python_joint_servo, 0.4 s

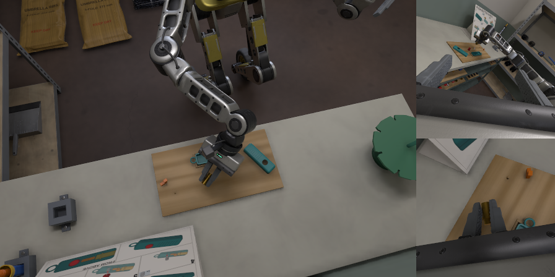R joints 83 36 -76 61 -142 91 82, 643 -400 77, 34 -58 -74, -86 -50 0, 15. L joints 38 30 19 129 -82 88 16, 376 174 291, 43 -89 -13, -81 -45 39, 110. Torso joints 234. Camera 788 -470 869, -31 14 -94, 38 92 2
right.servo_j([1.453, 0.622, -1.322, 1.068, -2.476, 1.580, 1.423])
right.gripper.move(0.015)
left.servo_j([0.655, 0.531, 0.327, 2.252, -1.426, 1.532, 0.287])
left.gripper.move(0.110)
torso.move(0.234)

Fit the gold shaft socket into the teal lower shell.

right.servo_j([1.415, 0.792, -1.308, 1.346, -2.426, 1.460, 1.266])
right.gripper.move(0.000)
